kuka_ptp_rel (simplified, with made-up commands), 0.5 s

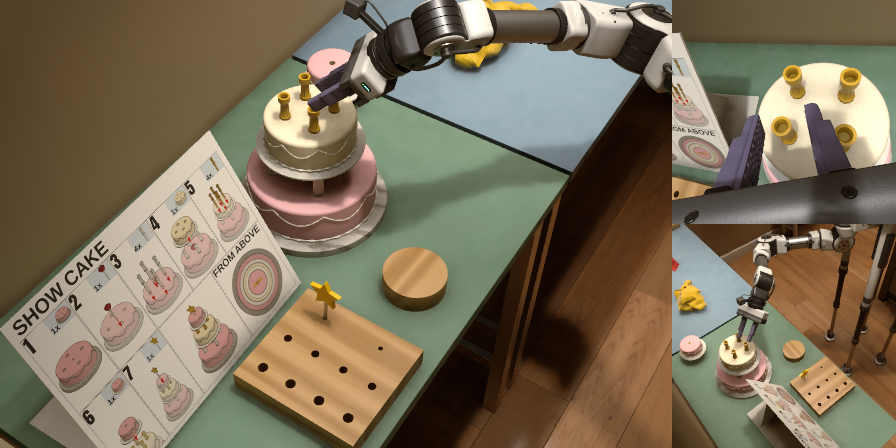R joints 13 89 -73 95 -119 67 41, 806 401 275, 54 53 -66, 68 -73 -3, 35. Torso joints 614. Base. Camera -121 974 1199, 56 -36 -75, -55 -84 -1

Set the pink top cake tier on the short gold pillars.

PTP_REL {A1 15.60, A2 -13.82, A3 6.08, A4 8.84, A5 2.39, A6 -8.79, A7 6.34}
GRIP(58.9)
